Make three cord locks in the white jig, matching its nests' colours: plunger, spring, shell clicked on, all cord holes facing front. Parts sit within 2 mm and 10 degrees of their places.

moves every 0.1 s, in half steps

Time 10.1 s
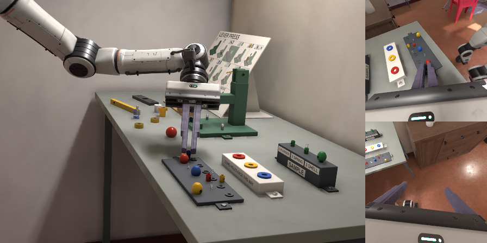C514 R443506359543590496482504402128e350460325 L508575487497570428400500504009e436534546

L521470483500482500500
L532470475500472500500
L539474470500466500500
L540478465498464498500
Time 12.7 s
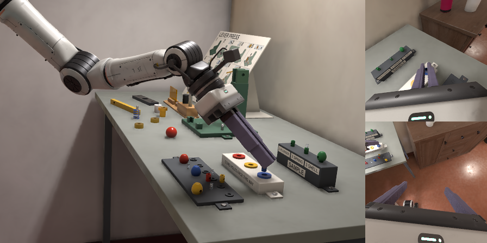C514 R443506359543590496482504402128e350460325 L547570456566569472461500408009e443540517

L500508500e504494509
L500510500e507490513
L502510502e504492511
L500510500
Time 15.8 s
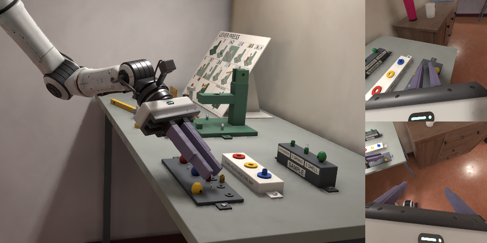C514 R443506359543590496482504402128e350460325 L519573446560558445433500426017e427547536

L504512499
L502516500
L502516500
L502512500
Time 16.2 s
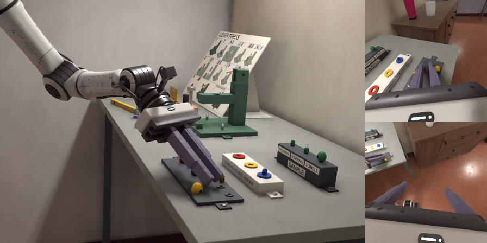C514 R443506359543590496482504402128e350460325 L520577446560558445433500426017e427548536

L502508500
hold
hold
L500500500500500500489
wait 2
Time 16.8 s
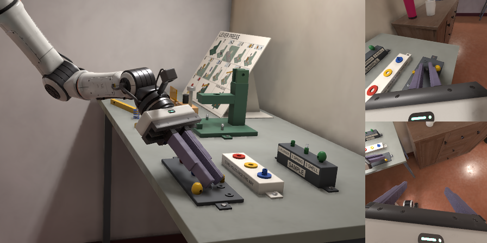C514 R443506359543590496482504402128e350460325 L520578446560558445433500426017e427548535

hold
hold
hold
hold
L500500500500500500497
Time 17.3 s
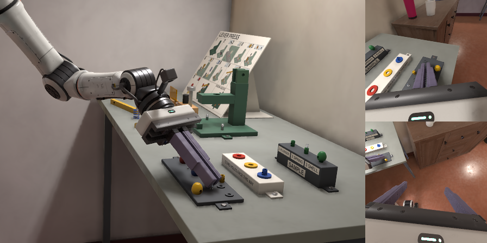C514 R443506359543590496482504402128e350460325 L520578446560558445433500426005e427548535

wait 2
L500500500500500500508
L500498500
L502486502
L511472504
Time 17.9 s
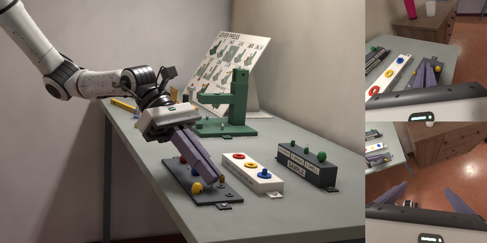C514 R443506359543590496482504402128e350460325 L521575446560558445433500426005e427548536

L533460512
L558456523
L576462529
L582476532
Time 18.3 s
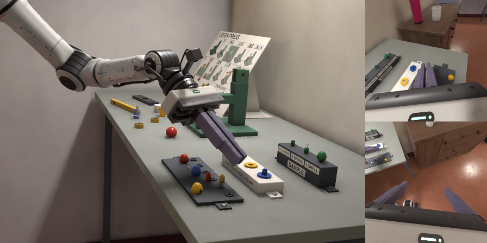C514 R443506359543590496482504402128e350460325 L534567451560558445433500426005e435541536

L577490529
L562504524
L540512514
L520514508
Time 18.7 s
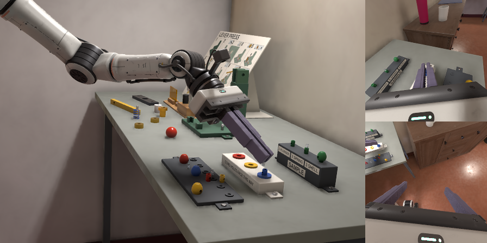C514 R443506359543590496482504402128e350460325 L546568456560558445433500426005e442536533

hold
hold
L500502500
L500502500
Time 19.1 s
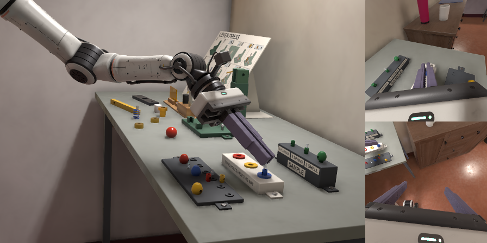C514 R443506359543590496482504402128e350460325 L546569456560558445433500426005e442536533

hold
L500502500
L500504500
L500506498
L500506500
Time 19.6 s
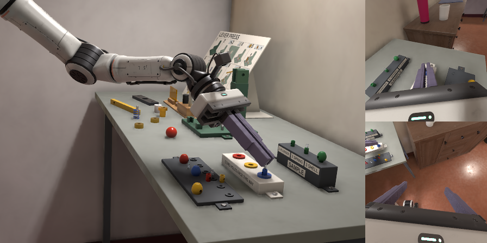C514 R443506359543590496482504402128e350460325 L546570456560558445433500426005e442536532

L500504500
L500504500
hold
L498504500500500500500
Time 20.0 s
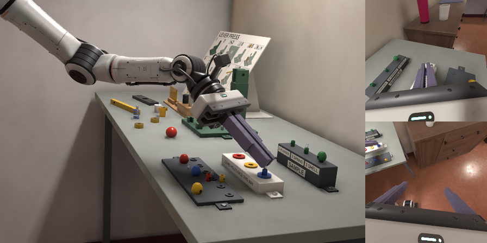C514 R443506359543590496482504402128e350460325 L546570456561557445433500426005e442536532

hold
hold
L500502502
L500498502502498500500
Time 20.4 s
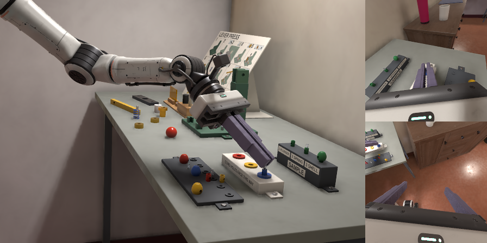C514 R443506359543590496482504402128e350460325 L546570456561557445433500426005e442536533

hold
hold
L500502498
L500504498
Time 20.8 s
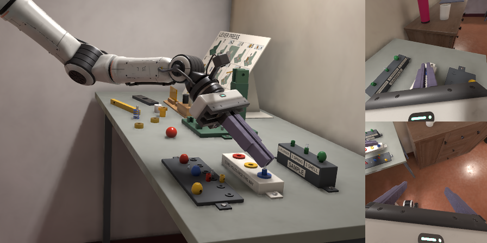C514 R443506359543590496482504402128e350460325 L546570456561557446433501425005e441537533

L500504500
hold
hold
L500502500500502502500
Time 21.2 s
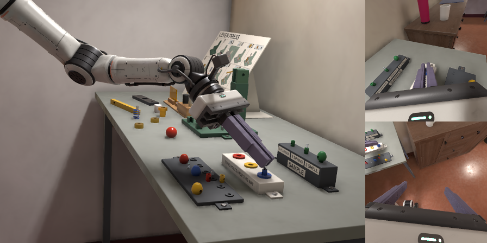C514 R443506359543590496482504402128e350460325 L546570456562557446433501425005e441537532

L500500500
L500498502
hold
L500502500
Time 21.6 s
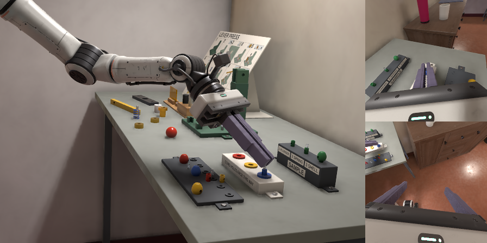C514 R443506359543590496482504402128e350460325 L546570456561558445433500426005e442536533

L500504500
L500504500
L500504500
hold
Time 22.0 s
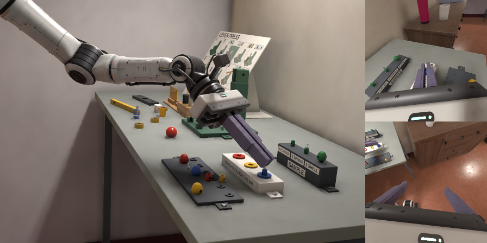C514 R443506359543590496482504402128e350460325 L546570456561557445433501426005e442536533

hold
hold
L500502500
L500500500500498500500
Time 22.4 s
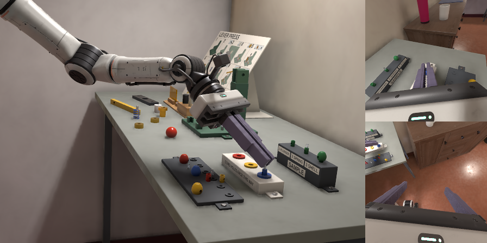C514 R443506359543590496482504402128e350460325 L546570456561557445433500426005e442536533

L500498500
hold
L500502500
L500504500
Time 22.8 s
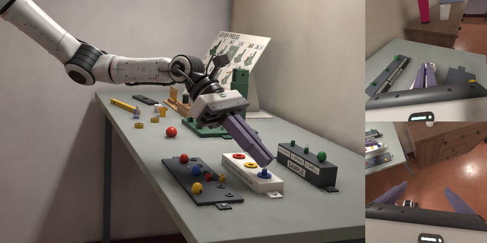C514 R443506359543590496482504402128e350460325 L546570456561557446433501425005e441537533

L500504500
hold
hold
hold
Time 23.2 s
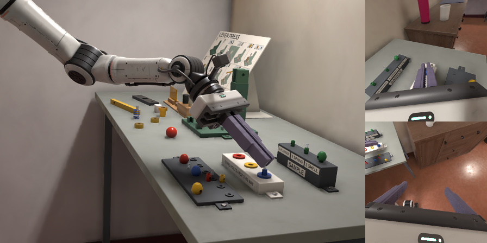C514 R443506359543590496482504402128e350460325 L546570456562557445433501425005e441537533

L500502500
L500500500502502502500
L500498500
hold
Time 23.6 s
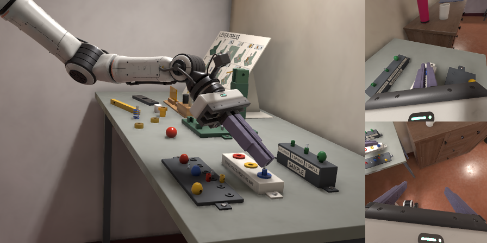C514 R443506359543590496482504402128e350460325 L546570456561558446433501426005e442536533

L502502500
L502504500
L500504498
hold
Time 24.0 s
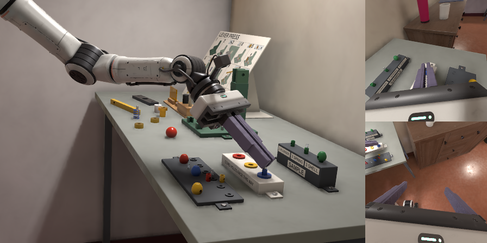C514 R443506359543590496482504402128e350460325 L546570456561558446433501426005e442536532

hold
hold
hold
L500502500500500500510
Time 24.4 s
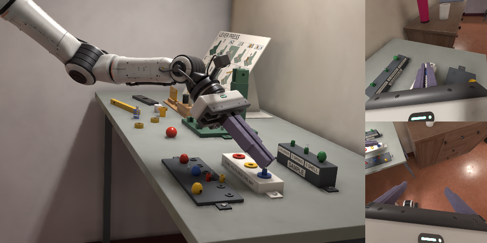C514 R443506359543590496482504402128e350460325 L546570456561558446433501426005e442536532

L500502500500500500509
hold
hold
hold
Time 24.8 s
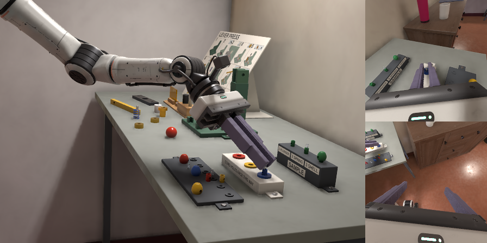C514 R443506359543590496482504402128e350460325 L546571456561558446433501426014e442536532

L500498500
L496492501500502500500
L487486505500506500500
L468482511500514500500
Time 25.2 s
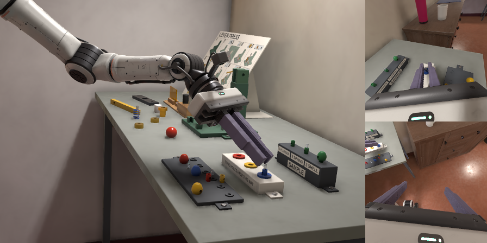C514 R443506359543590496482504402128e350460325 L544569457559558444430501428014e441536534

L446484515500522500500
L432488516500530500514
L426494515498534500500
L424502516498536500500
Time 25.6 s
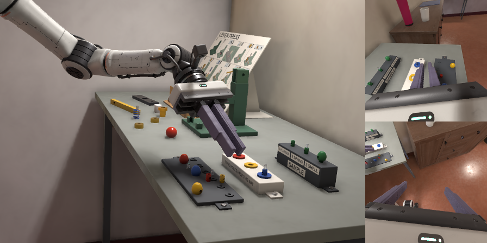C514 R443506359543590496482504402128e350460325 L529567460545557432416501445015e436535545

L424506516500536500500
L429510513500532502500
L440514508498528502500
L456518505498522500500
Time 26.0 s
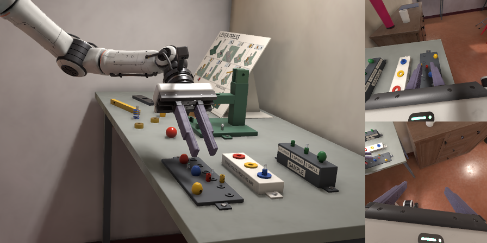C514 R443506359543590496482504402128e350460325 L514569463528557423406500466028e431535552

L474518503500512500500
L488514500500506502500
hold
hold
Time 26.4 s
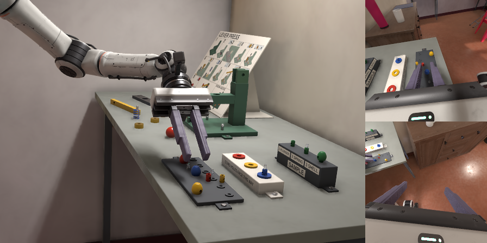C514 R443506359543590496482504402128e350460325 L512571463525557422405500470028e430535552

hold
L502510498
L501518496
L501522496
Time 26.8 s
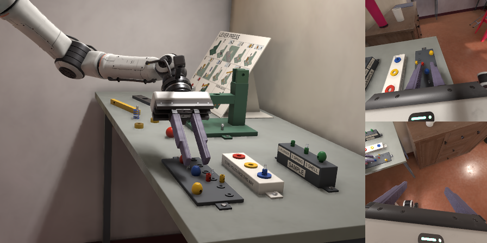C514 R443506359543590496482504402128e350460325 L512574462525557422405500470028e430536551

L502520498
L502516500
L502510500
hold
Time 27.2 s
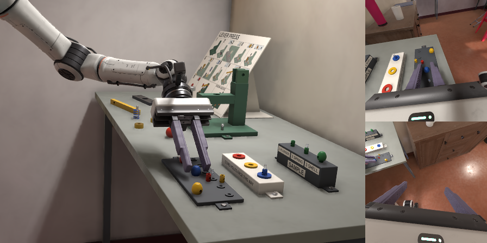C514 R443506359543590496482504402128e350460325 L513577462525557422405500470028e430537550

hold
L500500500500500500486
hold
hold
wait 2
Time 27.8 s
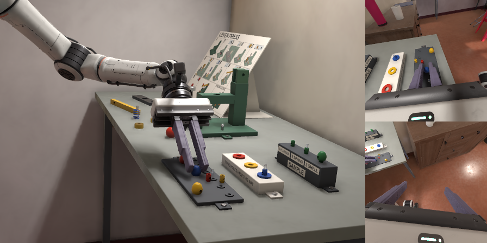C514 R443506359543590496482504402128e350460325 L513577462525557422405500470019e430537550

hold
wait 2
L504488499500498500500
L510474498500494500500
L527462494500486500500
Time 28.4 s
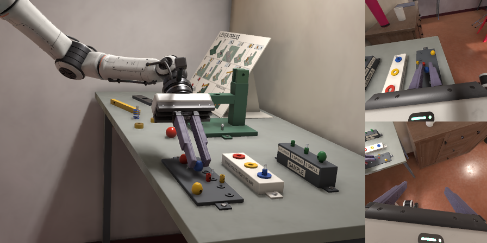C514 R443506359543590496482504402128e350460325 L514573462527558423406500466019e430536550

L547458490500478500500
L559464488500472500500
L563472487500468498500
L563480487500468498500
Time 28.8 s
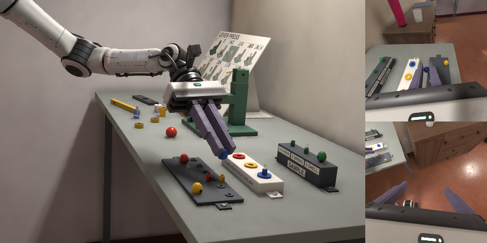C514 R443506359543590496482504402128e350460325 L527566459543557430415500447019e435534548

L563484487500468500500e521504465
L565490489500468500500
L563494489500468500500
L553500491500472500500
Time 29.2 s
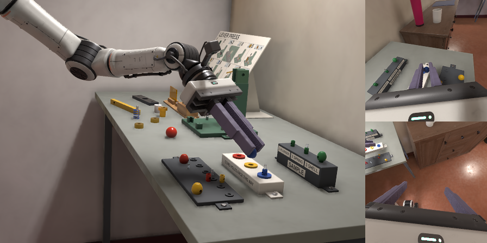C514 R443506359543590496482504402128e350460325 L541564456558557442430499429019e440535539

L542506493502478500500
L528510496502486500500
L516510497500492500500
L506508499
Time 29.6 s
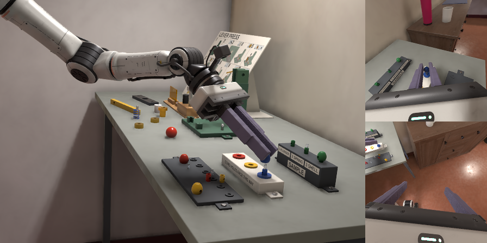C514 R443506359543590496482504402128e350460325 L546566455563558448437500422019e443535533

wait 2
L500500500
hold
L500506500498498500500
L502512500
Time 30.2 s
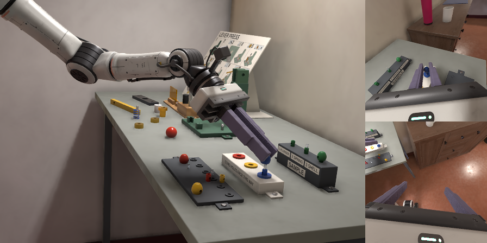C514 R443506359543590496482504402128e350460325 L547567456563558448437499422019e442536533

L502514502
L500514500
L498512500
L500510500
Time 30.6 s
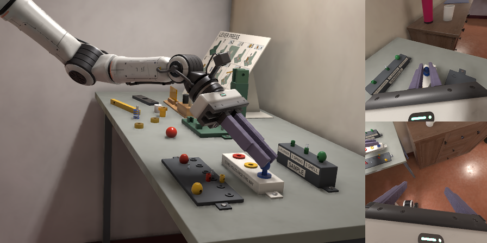C514 R443506359543590496482504402128e350460325 L547569456564557448438499422019e442537532

L500506500
hold
hold
hold
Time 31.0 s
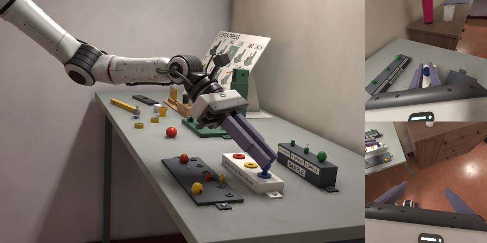C514 R443506359543590496482504402128e350460325 L547569456564557448438499422019e442537532

L498502500
L498500500502502500500
L498498500
hold
